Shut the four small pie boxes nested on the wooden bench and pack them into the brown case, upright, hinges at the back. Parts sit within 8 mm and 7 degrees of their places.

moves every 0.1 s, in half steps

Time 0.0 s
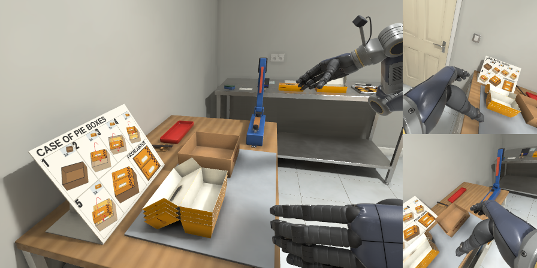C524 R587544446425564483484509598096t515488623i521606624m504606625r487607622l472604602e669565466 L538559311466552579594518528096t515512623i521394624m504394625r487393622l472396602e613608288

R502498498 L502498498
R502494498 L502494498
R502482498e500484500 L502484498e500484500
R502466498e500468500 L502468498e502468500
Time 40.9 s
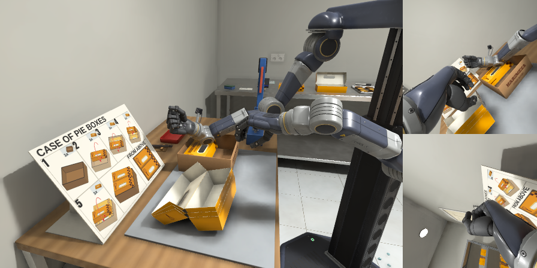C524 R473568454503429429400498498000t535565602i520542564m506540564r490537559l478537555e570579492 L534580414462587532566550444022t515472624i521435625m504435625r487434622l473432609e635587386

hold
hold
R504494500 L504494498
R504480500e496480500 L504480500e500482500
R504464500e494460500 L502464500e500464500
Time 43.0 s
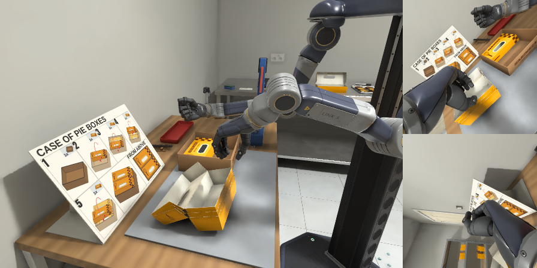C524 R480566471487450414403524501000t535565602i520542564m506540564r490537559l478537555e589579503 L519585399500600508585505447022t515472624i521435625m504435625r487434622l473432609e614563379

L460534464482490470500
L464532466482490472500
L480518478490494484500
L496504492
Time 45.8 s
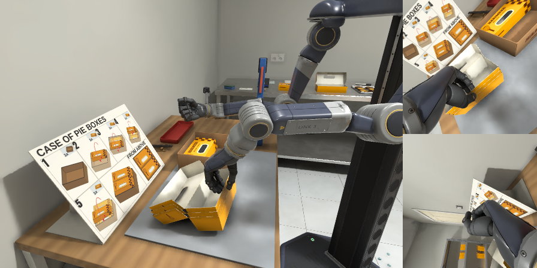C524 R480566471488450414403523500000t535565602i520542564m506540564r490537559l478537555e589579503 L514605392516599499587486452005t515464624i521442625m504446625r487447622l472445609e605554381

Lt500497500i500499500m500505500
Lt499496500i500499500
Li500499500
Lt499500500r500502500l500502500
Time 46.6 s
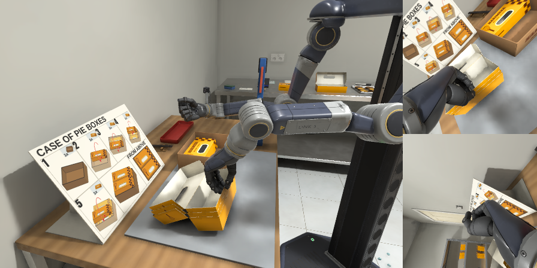C524 R480566471488450414403523500000t535565602i520542564m506540564r490537559l478537555e589579503 L514605392516599499587486452000t516458623i521445624m504448626r487450622l472449609e605554381

Lt504469483m501513493r501506497
hold
hold
Lm499513493
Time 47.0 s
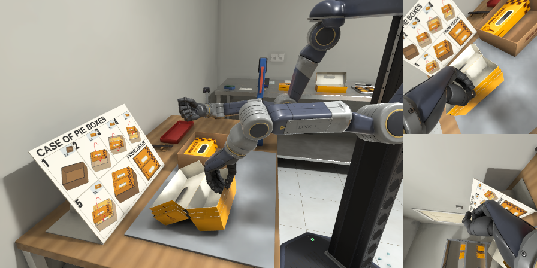C524 R480566471488450414403523500000t535565602i520542564m506540564r490537559l478537555e589579503 L514605392515599499587486452000t517458623i521445624m506448626r487452621l472449609e605554381

L502494500500502504500
L500484500500506508500
L498476500502508510500
L498472502502508512500
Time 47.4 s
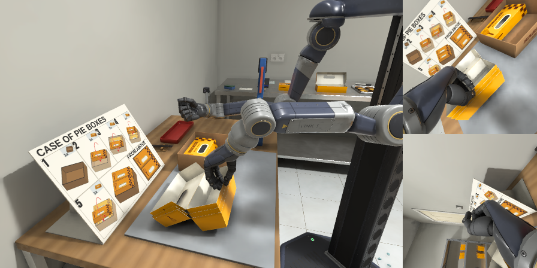C524 R480566471488450414403523500000t535565602i520542564m506540564r490537559l478537555e589579503 L513602392510600499585491448000t517457623i521444625m502450625r488453621l472449609e606555380

L498478502502506510500i498518492m503511494r501503499
L500488500
hold
Lt501472484i504519491m501513492r500501499
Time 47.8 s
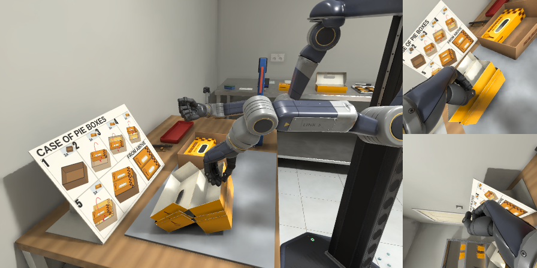C524 R480566471488450414403523500000t535565602i520542564m506540564r490537559l478537555e589579503 L513600393507600500584494446000t518456622i516444624m505449625r488454620l472449609e606556380

hold
hold
Lt500473485i504520491m503511494
L500488500502500504500
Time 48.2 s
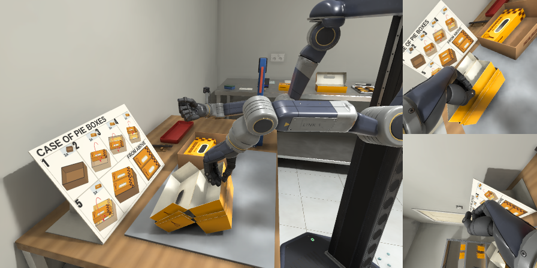C524 R480566471488450414403523500000t535565602i520542564m506540564r490537559l478537555e589579503 L513600393507600500584494446000t517455622i516444624m502450625r488454620l472449609e606556380

L496468502504502508500
L494456502508502512500t499473485i503521490
L498456500512502518500
L502460498516500520500
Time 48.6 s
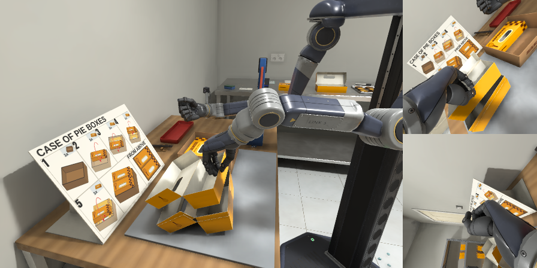C524 R480566471488450414403523500000t535565602i520542564m506540564r490537559l478537555e589579503 L511591393496600507583507445000t519456623i523444625m502451625r488453620l472449609e608557379

L504462498516500522500t496473485i498519491r501503499
L504464498516500526500
L504466498518500526500
L504474498514500518500t494473485m503511493
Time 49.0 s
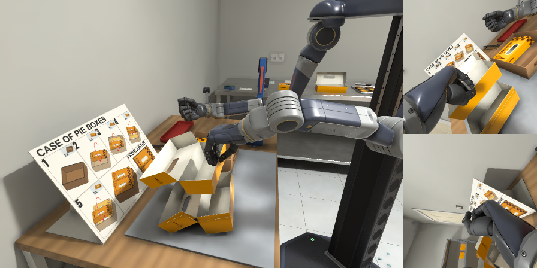C524 R480566471488450414403523500000t535565602i520542564m506540564r490537559l478537555e589579503 L510583393478596519580529448000t520456623i523444625m502451625r488454621l472449609e613563379

L504488498506500508500
hold
Lt492473485m499511494
hold
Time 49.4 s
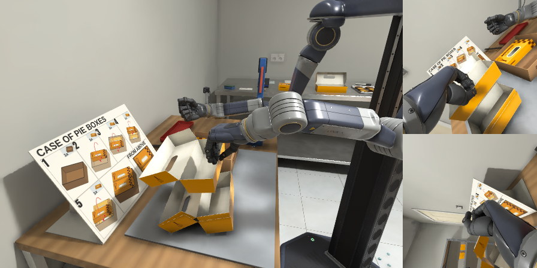C524 R480566471488450414403523500000t535565602i520542564m506540564r490537559l478537555e589579503 L510583393477595521580531448000t521456623i524444625m508450625r489455620l472449609e614563379

hold
L524480536498502508500
L542462574496502514500t490473485
L550458590494502516500
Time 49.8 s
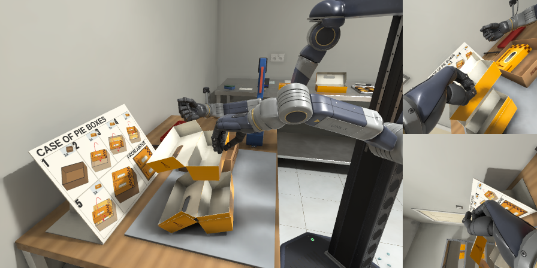C524 R480566471488450414403523500000t535565602i520542564m506540564r490537559l478537555e589579503 L515578403470594519577535447000t521456623i524444625m508450625r489455620l472449609e619568382

L548458590492502516500
L546460590492502516500
R502500498502500500500 L542464590494502516500t489473485r500503498
L536470592498502510500
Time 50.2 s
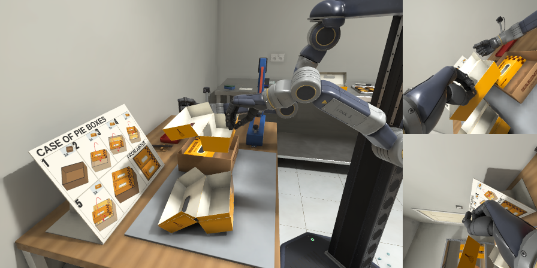C524 R480566471488451414403523501000t535565602i520542564m506540564r490537559l478537555e589579503 L524569423460590514572541444000t521456623i524444625m508450625r488455620l472449609e626574388

L532472594500502504500
L530476598500502502500
R502496500 L526482600
R502494500 L524482600
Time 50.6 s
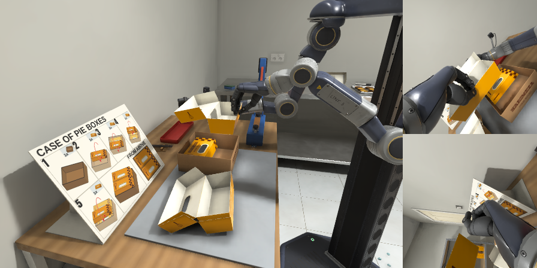C524 R480566471488451414403523501000t535565602i520542564m506540564r490537559l478537555e589579503 L530565445459590514571541443000t521456623i524444625m508450625r488456619l472449609e625575394

R502492500 L524482598
R502488498 L522492586
R502482498 L518506570
R500474498 L512530544
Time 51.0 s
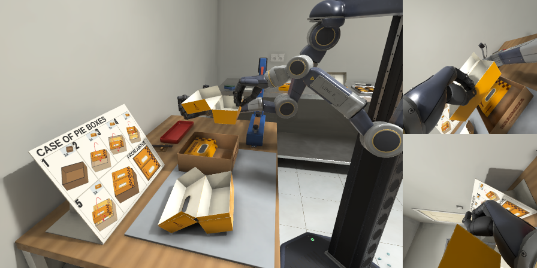C524 R479563471488451414403523501000t535565602i520542564m506540564r490537559l478537555e589579503 L533565463459590514571542443000t521456623i524444625m508450625r488456619l472449609e623574400

R500466500 L506552520
R506462498 L502564506
R512462496 L500568502
R516470496 L494568500
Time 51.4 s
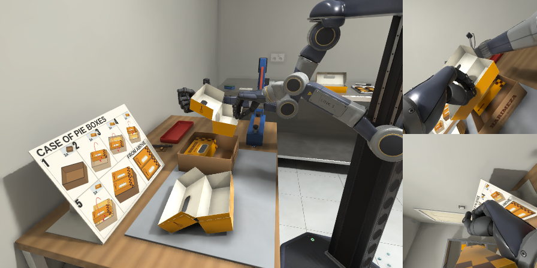C524 R480555471488451414403523501000t535565602i520542564m506540564r490537559l478537555e590580503 L533579465459590515571542443000t521457623i524444625m508451625r488457619l472449609e628577401

R518474496 L486566502t488472484m497511493r501502499
R512482498 L476560506
R504486500 L470550508
R500492500 L478526506
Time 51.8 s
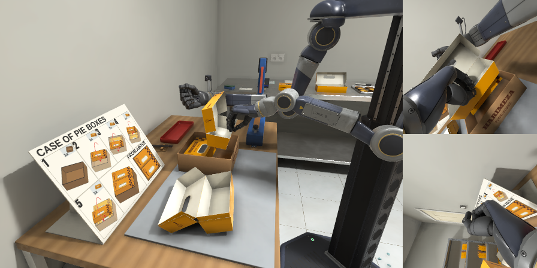C524 R482552471488451414403523501000t535565602i520542564m506540564r490537559l478537555e591580503 L527592466459590515571541443000t520457623i524444625m505451625r489456619l472449609e629577401

hold
hold
Lm500510494r501503498
L504498498
